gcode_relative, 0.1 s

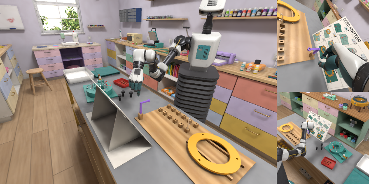R 617 -336 145, 7 0 -100, 97 23 7, 3, tips 15 33 125, 16 60 125, 6 44 74, -10 40 66, -21 39 60. Base. Camera 1256 -105 504, -83 -30 -46, -35 94 1

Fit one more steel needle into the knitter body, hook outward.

G91 G1 X6.3 Y25.1 Z-0.5 A0.4 B0.3 C3.6 S3.3
